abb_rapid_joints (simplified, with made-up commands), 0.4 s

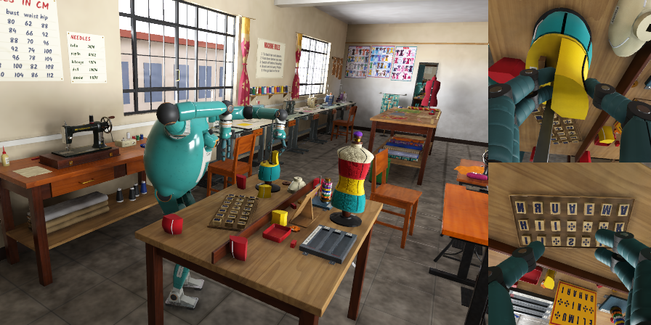R joints 106 108 -77 135 114 -91 -40, 290 -327 1074, 1 -1 -100, -1 100 -1, 55, tips 0 -36 146, 12 35 146, -12 36 147. L joints 95 47 -69 76 103 -89 -149, 537 103 1002, -8 -20 -98, 95 -31 -1, 28, tips 0 23 145, 12 -21 146, -12 -24 146. Torso joints 474. Base. Camera 534 -1878 1492, -9 96 -27, 99 11 5
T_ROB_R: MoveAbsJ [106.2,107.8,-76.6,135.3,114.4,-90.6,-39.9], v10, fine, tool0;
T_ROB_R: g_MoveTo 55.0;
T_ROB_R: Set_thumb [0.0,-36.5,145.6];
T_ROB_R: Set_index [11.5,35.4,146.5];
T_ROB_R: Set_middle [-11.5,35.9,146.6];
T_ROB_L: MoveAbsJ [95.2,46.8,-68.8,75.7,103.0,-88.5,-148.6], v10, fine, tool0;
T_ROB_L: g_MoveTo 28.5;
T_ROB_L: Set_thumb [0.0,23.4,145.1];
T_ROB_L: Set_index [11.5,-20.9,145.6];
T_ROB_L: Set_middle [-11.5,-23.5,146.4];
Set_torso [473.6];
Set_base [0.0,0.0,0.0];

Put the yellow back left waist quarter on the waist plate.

T_ROB_R: MoveAbsJ [104.6,106.9,-77.4,133.8,112.0,-88.9,-40.2], v20, fine, tool0;
T_ROB_R: g_MoveTo 55.1;
T_ROB_R: Set_thumb [0.0,-36.8,144.7];
T_ROB_R: Set_index [11.5,36.4,146.5];
T_ROB_R: Set_middle [-11.5,36.4,146.5];
T_ROB_L: MoveAbsJ [95.3,46.6,-68.8,75.6,103.0,-88.5,-148.5], v10, fine, tool0;
T_ROB_L: g_MoveTo 14.0;
T_ROB_L: Set_thumb [0.0,14.9,143.1];
T_ROB_L: Set_index [11.5,-15.4,144.1];
T_ROB_L: Set_middle [-11.5,-16.0,144.4];
Set_base [0.1,0.0,0.0];
